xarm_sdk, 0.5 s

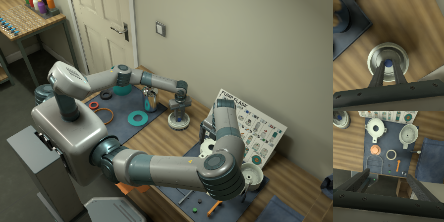R 437 -417 388, 0 0 -100, 0 -100 0, 128. L 706 4 39, 0 0 -100, 87 -49 0, 26. Base. Camera -221 -744 1393, 50 46 -73, 69 -72 1
right.set_servo_cartesian([436.7, -417.1, 388.3, -179.9, 0.2, 0.1])
right.set_gripper_position(850)
left.set_servo_cartesian([705.9, 4.2, 39.4, -180.0, 0.1, 61.0])
left.set_gripper_position(175)
base.move(0.0, 0.0, 0.0)

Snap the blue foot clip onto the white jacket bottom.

right.set_servo_cartesian([435.7, -417.2, 388.6, -179.9, 0.1, 0.1])
left.set_servo_cartesian([704.8, 5.0, 41.1, -180.1, 0.2, 60.9])
left.set_gripper_position(0)
base.move(-0.1, 0.0, 0.0)
